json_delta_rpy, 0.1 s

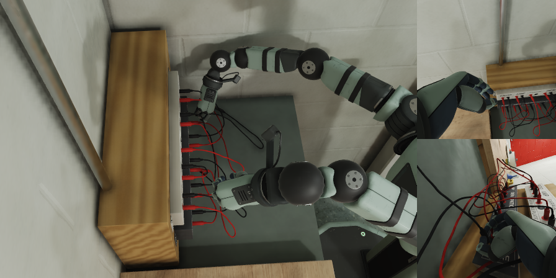R 628 -415 143, 42 -3 -91, 11 99 2, 2, tips 14 28 91, 17 47 93, 5 38 53, -9 36 47. L 585 26 587, 4 -61 -79, -92 -33 20, 9, tips 13 -29 105, 18 -50 105, 3 -50 105, -10 -51 102. Base. Camera 639 380 1363, -2 -50 -87, -100 6 -1

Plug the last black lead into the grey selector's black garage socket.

{"right": {"position": {"x": 1.8, "y": -0.5, "z": 1.1}, "grip": 0.00}}
